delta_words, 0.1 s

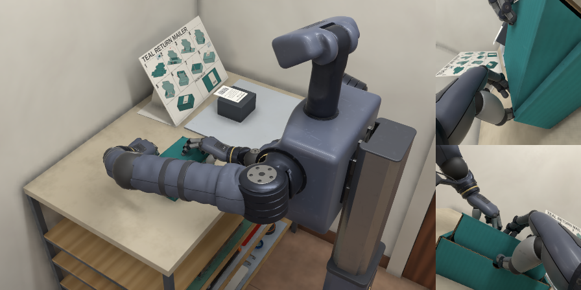R -86 1063 1218, -72 67 19, -57 -72 39, 39, tips 16 21 124, 24 75 126, 6 76 125, -10 41 61, -21 40 55. L -237 1109 1256, -6 89 45, -65 31 -69, 23, tips 15 -28 125, 24 -66 125, 6 -66 125, -10 -40 66, -21 -39 60. Base. Camera 1980, 0 64 77, 100 0 0

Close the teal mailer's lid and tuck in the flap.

R right 4 down 6 near 3 tipnear 3 tipright 3 close 13t500501500i500500500m500499500r500500500l500500500 L right 0 tipaway 0t500500501i500500500r500500500l500500500 B500500500
